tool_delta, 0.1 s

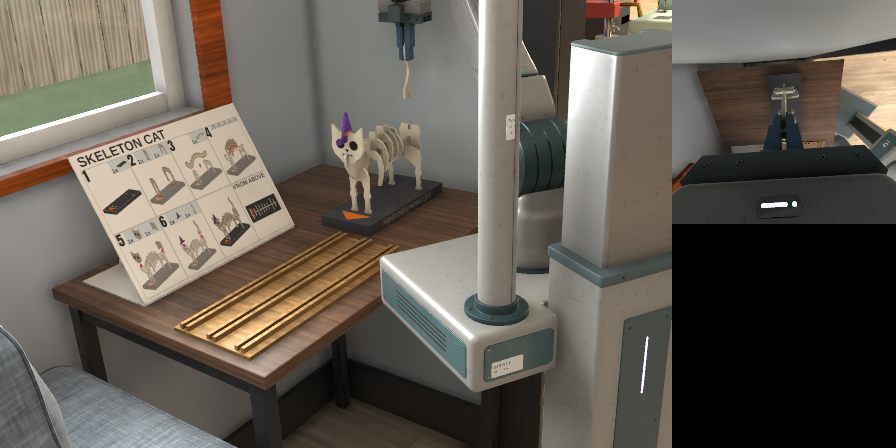R 134 341 1754, 0 100 0, 80 0 -61, 6. Base. Camera 1430, -3 39 92, 100 7 0

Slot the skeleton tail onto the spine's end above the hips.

R502500534500501500495 B500500500
